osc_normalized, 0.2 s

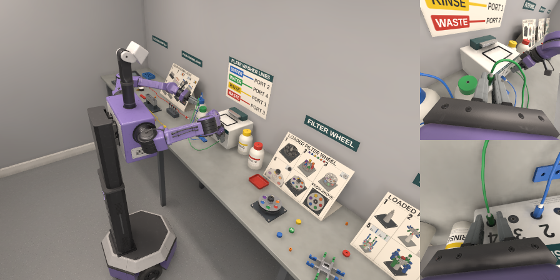R 611 -52 75, 38 4 -92, -11 99 0, 30. L 569 227 226, 64 -67 -37, -72 -69 0, 14. Base. Camera -254 -1340 1108, 43 71 -56, 87 -49 5

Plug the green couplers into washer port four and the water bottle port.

[-0.032, -0.010, 0.153, -0.001, 0.000, 0.000, 0.36, 0.129, 0.058, -0.014, 0.000, 0.000, 0.000, 1.00, 0.000, 0.000, 0.000]
